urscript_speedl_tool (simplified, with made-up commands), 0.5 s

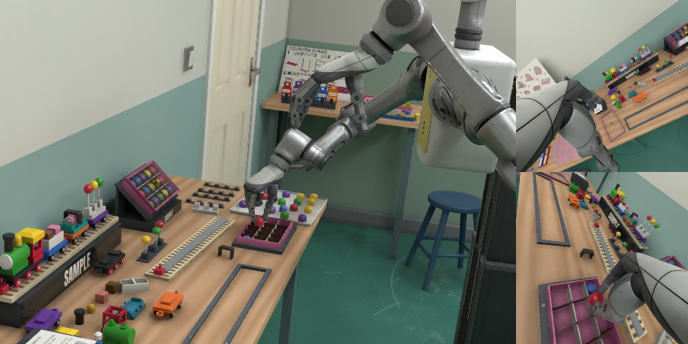R 65 727 2012, 0 100 0, -85 0 -52, 9, tips 16 33 134, 17 68 136, 7 48 69, -11 45 62. L 159 297 1354, 0 100 0, 99 0 -14, 104, tips 9 10 133, 25 -112 135, 6 -113 135, -11 -113 131. Base. Camera 802, 2 28 96, 100 -8 0

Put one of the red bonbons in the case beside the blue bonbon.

right: speedl(in_tool([0.061, 0.028, 0.057, 0.00, 0.00, 0.00]), a=5)
right: rq_move(255)
right: set_thumb([0.000, 0.000, 0.000])
right: set_index([0.000, 0.000, 0.000])
right: set_middle([0.000, 0.000, 0.000])
right: set_ring([0.000, 0.000, 0.000])
left: speedl(in_tool([0.000, 0.000, 0.000, 0.00, 0.00, 0.00]), a=5)
left: rq_move(0)
left: set_thumb([0.000, 0.000, 0.000])
left: set_index([0.000, 0.000, 0.000])
left: set_middle([0.000, 0.000, 0.000])
left: set_ring([0.000, 0.000, 0.000])
set_base([0.000, 0.000, 0.000])
